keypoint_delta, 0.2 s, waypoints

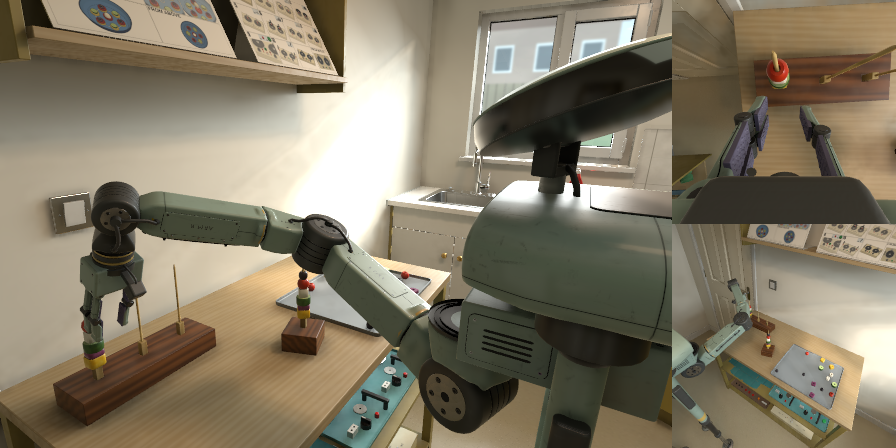R -421 382 676, -29 94 20, 56 0 83, 41. Base. Camera 574, 0 27 96, 100 -1 0

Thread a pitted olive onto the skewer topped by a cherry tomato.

R549503501505500515509500498 B500500500
